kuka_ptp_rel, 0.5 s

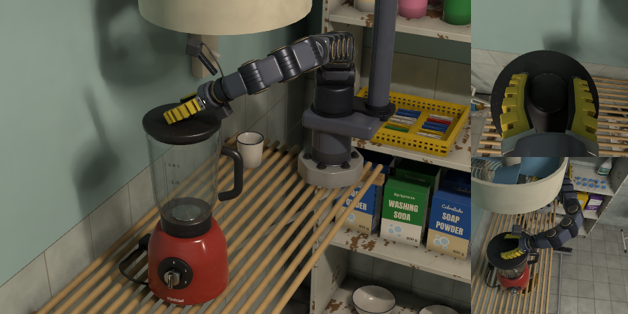R joints -23 22 6 1 113 -35 80, 555 -93 408, 3 -86 -51, -100 -3 0, 47. Camera 1660 614 1044, -77 -41 -49, -47 88 -1

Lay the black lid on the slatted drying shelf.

PTP_REL {A1 -10.29, A2 -6.12, A3 1.82, A4 7.43, A5 -3.04, A6 2.00, A7 11.14}
GRIP(36.8)
